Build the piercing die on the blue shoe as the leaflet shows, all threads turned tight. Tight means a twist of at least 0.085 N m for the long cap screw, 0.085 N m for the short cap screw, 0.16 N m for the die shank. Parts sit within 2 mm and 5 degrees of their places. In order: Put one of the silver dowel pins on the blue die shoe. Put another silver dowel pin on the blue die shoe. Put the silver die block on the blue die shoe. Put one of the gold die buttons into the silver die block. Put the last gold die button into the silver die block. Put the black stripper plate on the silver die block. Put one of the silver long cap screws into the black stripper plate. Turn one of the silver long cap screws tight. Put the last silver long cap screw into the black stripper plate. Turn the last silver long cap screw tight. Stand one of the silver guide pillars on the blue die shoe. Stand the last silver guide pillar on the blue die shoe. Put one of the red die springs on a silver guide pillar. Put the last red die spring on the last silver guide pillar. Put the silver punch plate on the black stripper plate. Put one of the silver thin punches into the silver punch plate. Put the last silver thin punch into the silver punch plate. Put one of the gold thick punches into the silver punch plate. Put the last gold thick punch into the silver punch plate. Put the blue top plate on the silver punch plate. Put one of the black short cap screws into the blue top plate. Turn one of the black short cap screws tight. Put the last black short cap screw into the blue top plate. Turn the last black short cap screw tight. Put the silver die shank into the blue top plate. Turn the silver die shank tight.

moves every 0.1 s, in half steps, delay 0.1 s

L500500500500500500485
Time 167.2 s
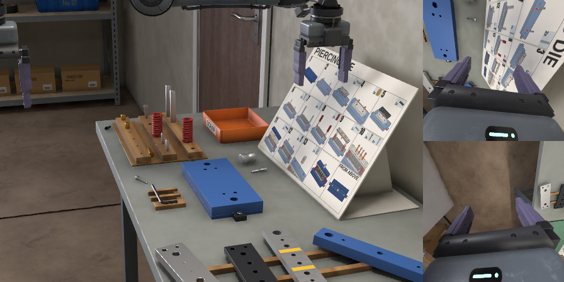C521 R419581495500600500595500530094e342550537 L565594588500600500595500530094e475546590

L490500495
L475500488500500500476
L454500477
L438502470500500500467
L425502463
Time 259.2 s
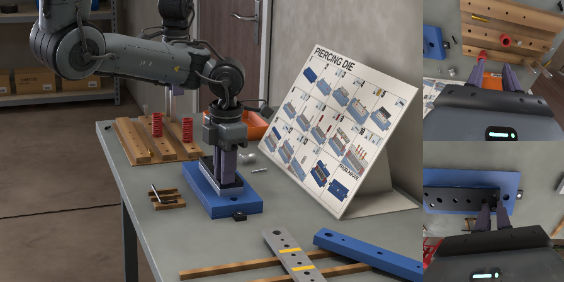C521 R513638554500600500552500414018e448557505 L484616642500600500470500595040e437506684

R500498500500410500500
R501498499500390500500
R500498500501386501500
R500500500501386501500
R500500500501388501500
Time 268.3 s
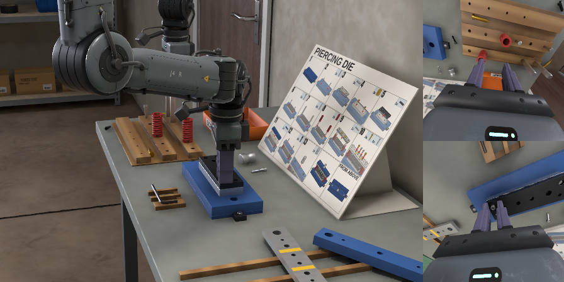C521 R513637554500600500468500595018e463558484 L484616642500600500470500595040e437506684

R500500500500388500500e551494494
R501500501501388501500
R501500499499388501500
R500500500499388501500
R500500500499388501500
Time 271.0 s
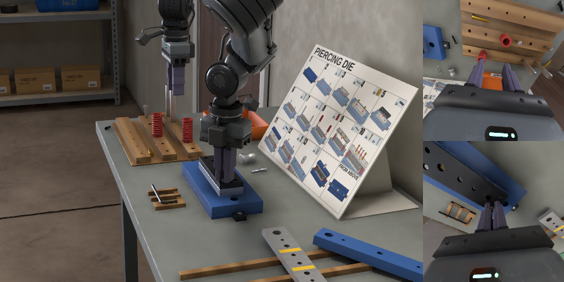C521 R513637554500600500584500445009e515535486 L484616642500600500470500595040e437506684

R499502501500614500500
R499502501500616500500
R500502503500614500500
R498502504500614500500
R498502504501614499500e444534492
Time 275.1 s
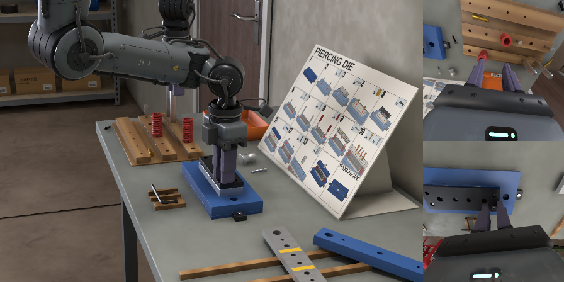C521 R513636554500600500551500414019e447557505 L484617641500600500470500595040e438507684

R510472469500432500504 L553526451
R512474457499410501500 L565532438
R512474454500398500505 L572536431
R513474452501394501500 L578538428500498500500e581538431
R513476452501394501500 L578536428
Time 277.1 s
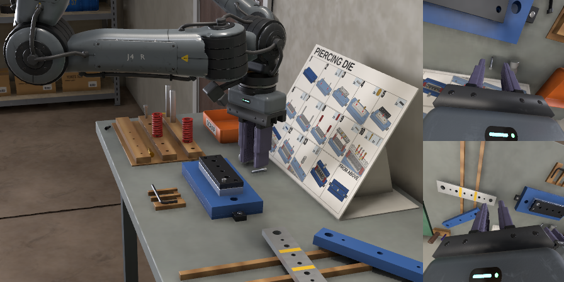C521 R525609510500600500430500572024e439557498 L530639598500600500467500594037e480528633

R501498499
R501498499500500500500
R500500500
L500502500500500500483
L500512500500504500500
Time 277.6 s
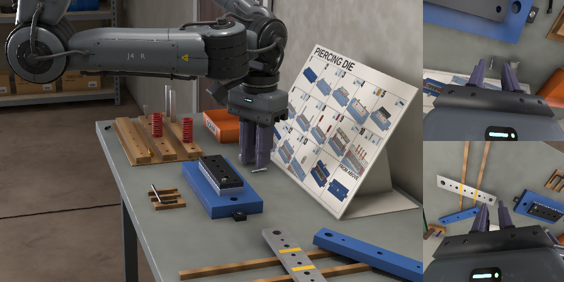C521 R525609510500600500426500568024e439557499 L530639598500600500467500594037e480528633

L499526499500510500500
L499536499500512500500
L500540500500510500500
L501536499
L500530500
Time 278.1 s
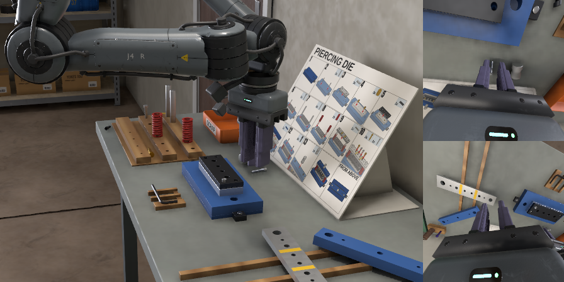C521 R525609510500600500426500568024e439557499 L530647598500600500474500597020e481530627

L500520500
L500512500
hold
L500502500
L500500500500502500480
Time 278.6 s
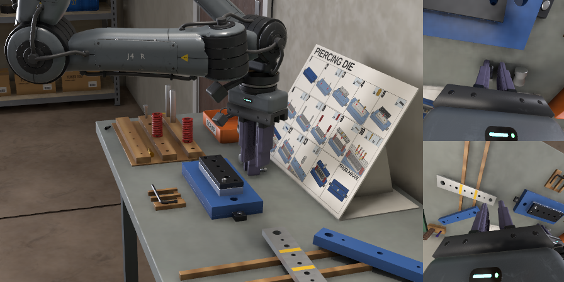C521 R525609510500600500426500568024e439557499 L530652597500600500474500597020e480532621

L500500500
hold
hold
hold
hold
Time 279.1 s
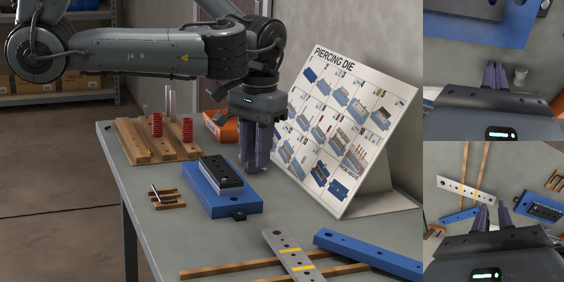C521 R525609510500600500426500568024e439557499 L530652597500600500475500597003e480532621

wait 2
L500484500
L500464500
L497446500502502496500
L490440495503506489500e489476580
L476450489504516478500
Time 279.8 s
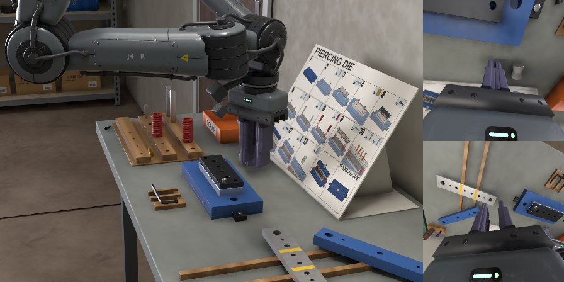C521 R525609510500600500426500568024e439557499 L530645597501600500476500597003e480530630

L465462483506524465500
R493500507 L457472477505528458500
R485498519 L455476471502530455500e463484566
R482496528 L456478470501530453500e477478551
R477496534 L459480473498528456500e490478534
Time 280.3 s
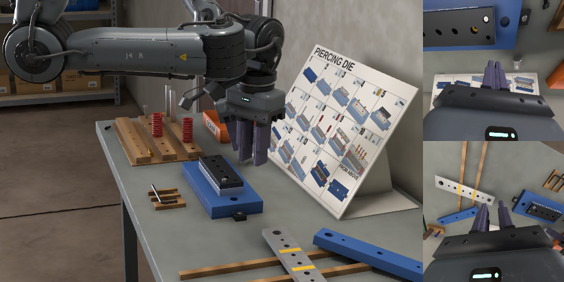C521 R523609513500600500426500568024e437556498 L520633591538593500500500600003e470524654

R471496540 L460482474496526460500e501484516
R467496544 L463482477495526462500e497500503
R465494551 L463480474493526460500e483522496
R459494559 L459480473490528460500e464540493
R455494563 L460478471489528458500e445552493
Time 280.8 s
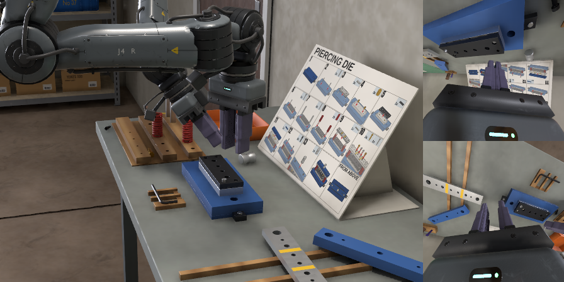C521 R516607523500600500426500568024e434556494 L510628585564576485522501598003e468524656

R447494573 L453472467484530453500e424560494
R441492587 L441468459477536445500e410562493
R435490595 L435464459476538444500e407556490
R434490596 L438466465475536449500e413546488
R437490591 L448472469476530459500e429536484
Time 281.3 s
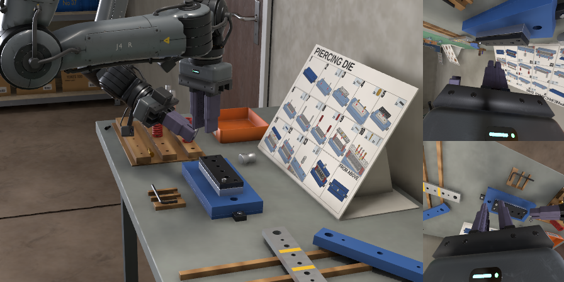C521 R499605548500600500427500568024e437556488 L494620575580534450553501585003e444540655

R444490584 L456478475477524469500e447530481
R452492571 L468484480483518478500e464522484
R461494558 L478490488489512485500e475514488
R471496543 L488494492493508493500e488508492
R482496528
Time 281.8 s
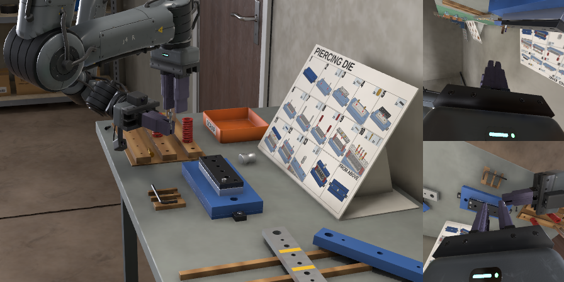C521 R486603566500600500426500568024e442558491 L485615570574508433567500574003e435545651

R491498514
R497500506
hold
hold
hold
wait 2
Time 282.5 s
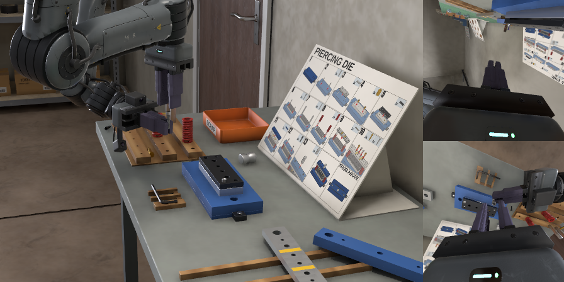C521 R484603570500600500426500568024e443558493 L484615569573506432568500573003e435545651

R499510499
R499520499
R500522500
R501514501
R499508501
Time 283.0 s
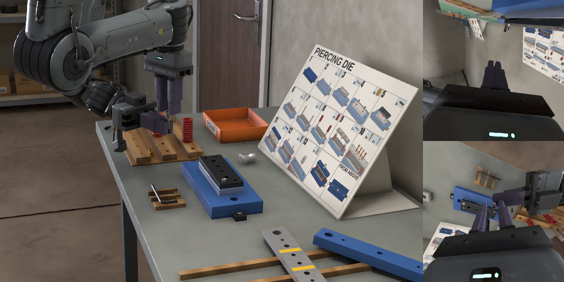C521 R484606570500600500426500568024e445558492 L484615569573506432568500573003e435545651

hold
hold
R500500500500500500477
hold
hold
hold
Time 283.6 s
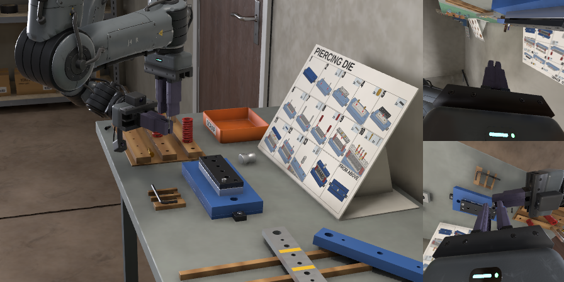C521 R483607570500600500427500568011e446558491 L484615569573506432568500573003e435545651

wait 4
L499500501500500500514
hold
hold
L500500500
hold
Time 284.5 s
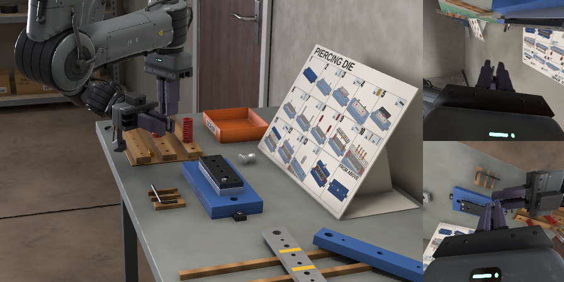C521 R483607570500600500427500568009e446558491 L484615570573506432568500573017e435545651

hold
L497500503
L493500507
L487500512e478496512
L481498518e467494517
L472498523e464492520
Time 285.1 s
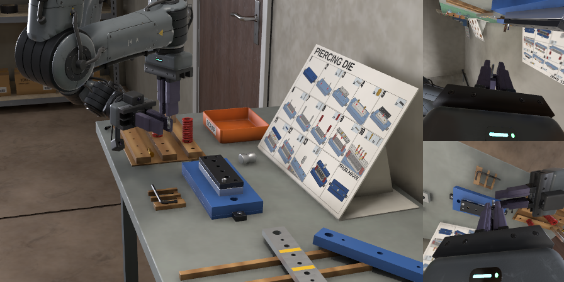C521 R483607570500600500426500568009e446558491 L482615571573506432568501573017e433545652

L471496527e467492520
R504500502500490500500 L480500537507492507512e477482532
R508504506500474500500 L499504552518482519500e489464548
R514510512500454500500 L513506570525470534519e480448564
R519516515500434500500 L517506587531462545500e470436571
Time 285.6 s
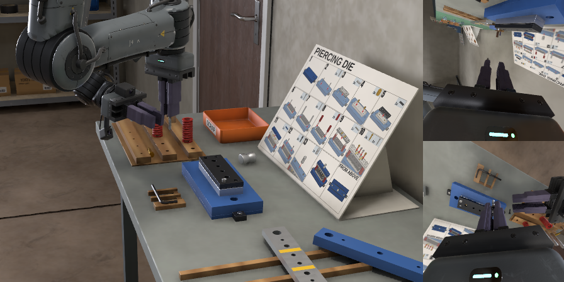C521 R484608571500600500418500557009e446558492 L478615582578519441561500580017e426540661

R523520517500416500500 L516506597530460554522
R529522520500404500500 L515506600526458558500
R533522521500398500500 L514508601523456560500
R530522521500394500500 L510508600517456563500
R526522520500404500500 L506504589512460557500e520436539
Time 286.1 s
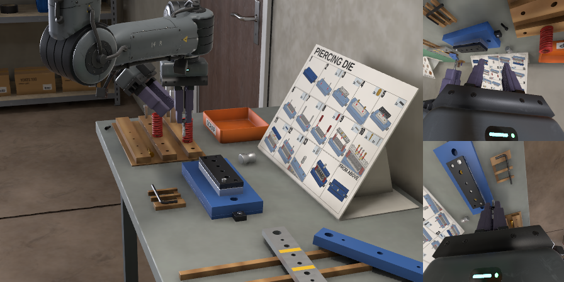C521 R492614576500600500403500474009e453558501 L482617609569570482525501597040e420522678

R522516515500424500500 L504502570506468546500e526444531
R518512511500438500500 L503502557503474538500
R515514511500442500500e536496507 L501502551500476538500
R516516512500438500500e538496503 L502502555500474538500
R521516514500432500500e542494505 L502502555498474540500
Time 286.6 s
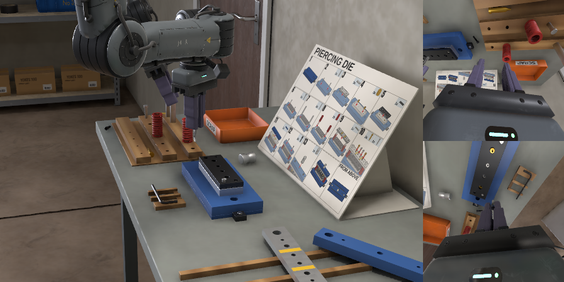C521 R497618580500600500442500419009e465557506 L483617626538593501497501600040e425509685

R522516515501426501500e546490506 L500502554495474539500
R525518518501412501500e563484510 L501500551494474538500
R527522521500402500500e584476512 L499500547494476535500
R530522518500404500500 L501500534495482527500
R526518517501412501500 L500500521495488518500
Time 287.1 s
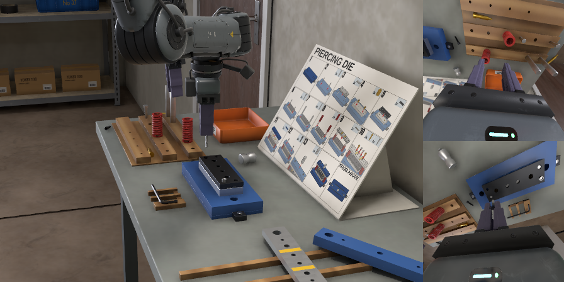C521 R504624584500600499519499402009e481553509 L484616640506600502474500597040e434506685

R519516512501426501500 L498500507495492510500
R515514511501442501500 L499502501
R511510509500458500500
R507504507500474500500
R503502503500488500500
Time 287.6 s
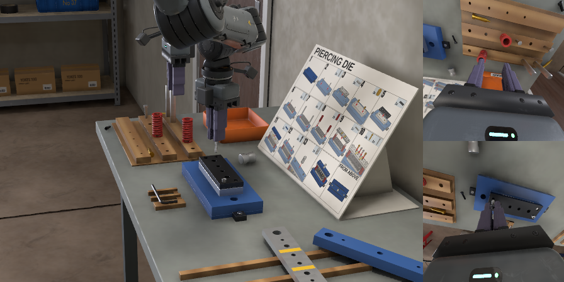C521 R509627587500600500569500428009e496545513 L484616642500600500470500595040e437506684

R500500500500496500500
hold
hold
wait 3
R500506500
R500512500
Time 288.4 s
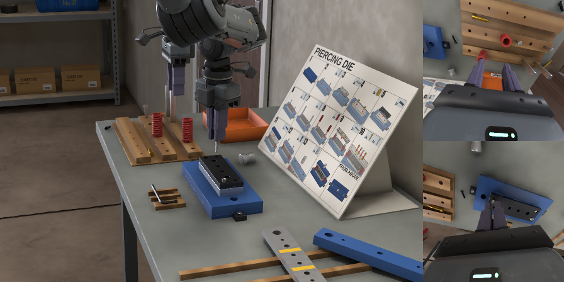C521 R509628588500600500572500430009e497544513 L484616642500600500470500595040e437506684

R500512500
R500508500
R501506499
R500506500
hold
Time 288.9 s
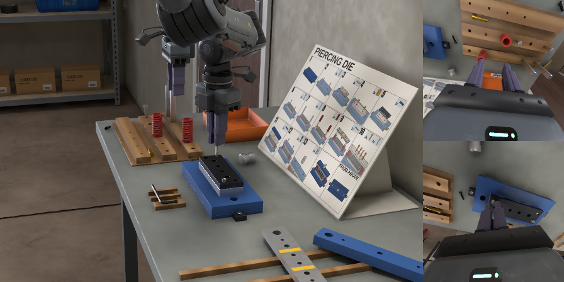C521 R509630587500600500572500430009e497544513 L484616642500600500470500595040e437506684

R500500500
hold
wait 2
R500504500
R500508500
R499510501
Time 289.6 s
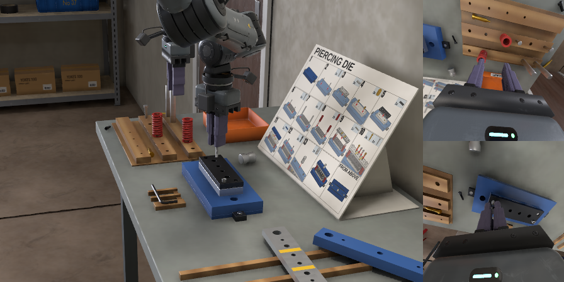C521 R509631587500600500572500430009e497544513 L484616642500600500470500595040e437506684

R499510501
R500510500
R500510500
R499510501
R499510501
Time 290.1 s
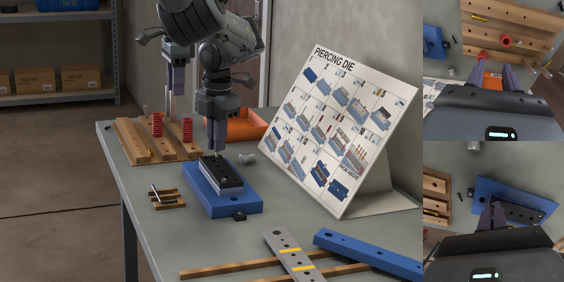C521 R509634587500600500572500430009e497544514 L484616642500600500470500595040e437506684

R500510500
R500510500
R500510500
R499508501
hold
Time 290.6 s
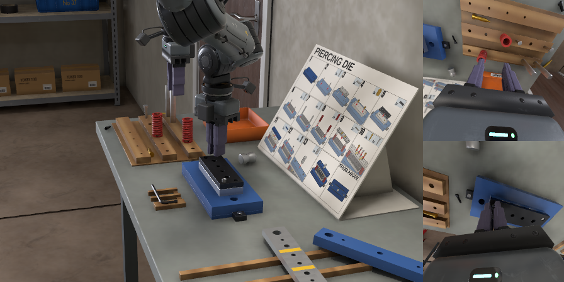C521 R509637587500600499572499430009e497544514 L484616642500600500470500595040e437506684

R500498500
hold
hold
hold
hold
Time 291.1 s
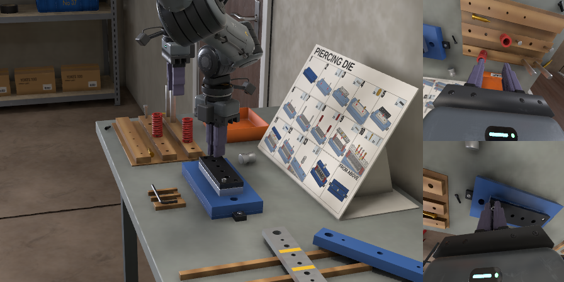C521 R509637587500600500572500430009e497544514 L484616642500600500470500595040e437506684

hold
R499500501500546500500
R500500503500594500500
R500500503501610499500
R500500503501610499500
